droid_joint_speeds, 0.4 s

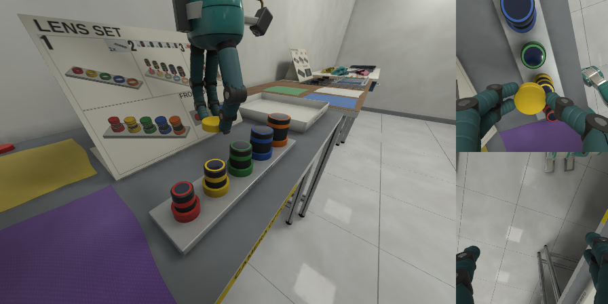R joints 82 83 -38 115 104 -108 -35, 412 -295 255, 1 0 -100, 0 100 0, 126, tips 0 -75 146, 12 74 147, -12 74 147. L joints 114 62 -93 121 -81 73 -51, 397 123 130, 0 0 -100, -67 -75 0, 34, tips 0 25 146, 12 -24 147, -12 -27 147. Torso joints 447. Base. Head 20 32. Camera 189 31 210, 80 29 -53, 34 -94 0

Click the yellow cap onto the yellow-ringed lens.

[0.00, 0.00, 0.00, 0.00, 0.00, 0.00, 0.00, 0.00, 0.000, 0.000, 0.000, 0.000, 0.000, 0.000, 0.000, 0.000, 0.000, 0.02, -0.03, -0.01, 0.18, -0.05, -0.03, 0.70, 0.85, 0.000, 0.000, 0.000, 0.000, 0.000, 0.000, 0.000, 0.000, 0.000, 0.000, 0.000, 0.000, 0.000, 0.00, 0.00]
